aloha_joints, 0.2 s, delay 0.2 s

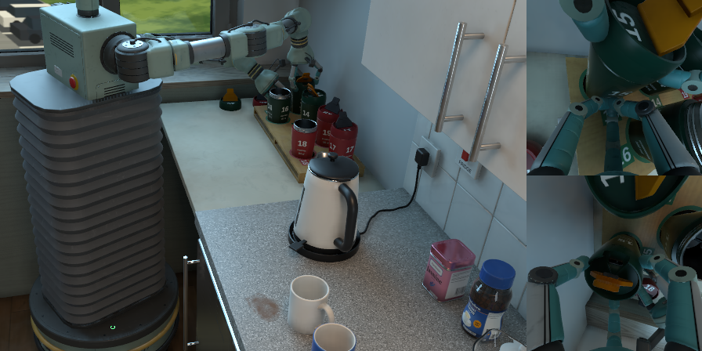R joints 94 18 -97 40 -116 93 42, 723 -231 1000, 23 -1 -97, -65 74 -16, 76, tips 0 -47 146, 41 23 146, -38 22 145. L joints 66 -8 -63 43 -121 44 -65, 687 -208 920, 42 -71 -57, -18 -68 71, 1, tips 0 -3 142, 2 -12 145, -7 -7 148. Torso joints 381. Base. Camera -808 -1651 1827, 60 62 -51, 74 -66 6
[1.145, -0.144, -1.099, 0.750, -2.107, 0.774, -1.136, 0.01, 0.000, -0.003, 0.142, 0.002, -0.012, 0.145, -0.007, -0.007, 0.148, 1.649, 0.318, -1.690, 0.694, -2.029, 1.617, 0.735, 0.53, 0.000, -0.047, 0.146, 0.041, 0.023, 0.146, -0.038, 0.022, 0.145, 0.381, 0.000, 0.000, 0.000]

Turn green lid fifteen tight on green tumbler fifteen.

[1.148, -0.168, -1.089, 0.719, -2.087, 0.761, -1.168, 0.29, 0.000, -0.021, 0.128, -0.027, 0.015, 0.116, 0.029, 0.016, 0.114, 1.641, 0.295, -1.704, 0.677, -2.068, 1.629, 0.946, 0.43, 0.000, -0.014, 0.136, 0.001, 0.006, 0.131, -0.009, -0.003, 0.133, 0.381, 0.000, 0.000, 0.000]
